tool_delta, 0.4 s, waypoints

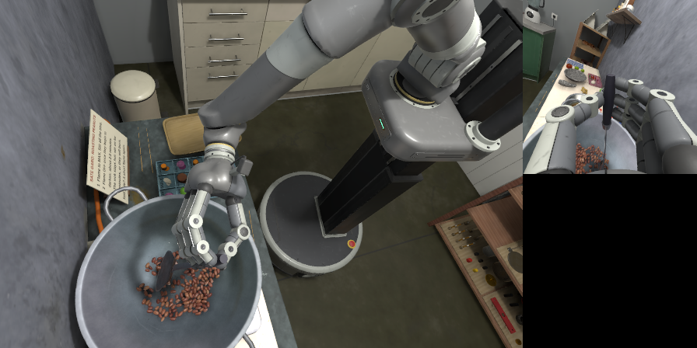R 4 506 118, 0 11 -99, -90 -42 -5, 10, tips 0 -19 176, 30 15 177, 0 14 177, -30 13 177. Base. Camera 950, 16 86 49, 98 -18 0

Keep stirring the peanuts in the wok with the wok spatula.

R489514504488522489490t500527487i500487495m500480490r500487495
